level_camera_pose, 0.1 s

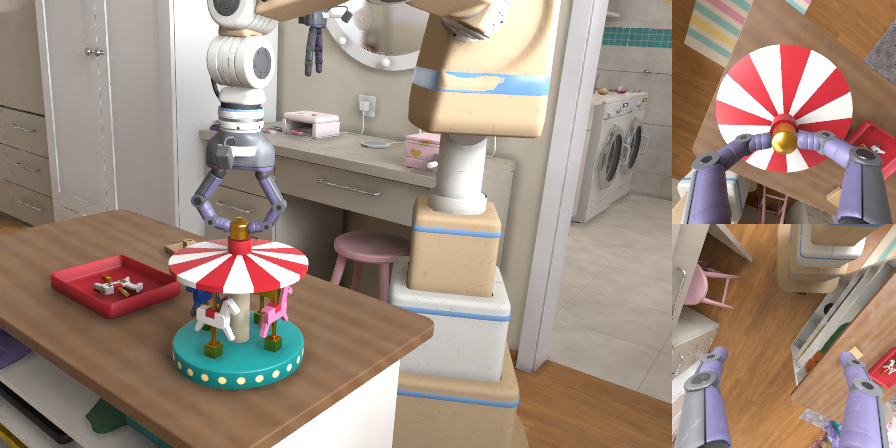R -50 84 1526, 0 100 0, -14 0 -99, 126, tips 0 -74 146, 0 74 147. L -121 276 817, 0 100 0, -100 0 8, 20, tips 0 19 128, 0 -17 130. Base. Camera 1177, 2 30 95, 100 -5 0
R488521632500600500486500401126t500500500i500500500 L470569454500600500400500508020t500500500i500500500 B500500500

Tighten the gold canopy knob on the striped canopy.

L470569454500600500416500554005t500487493i500523486
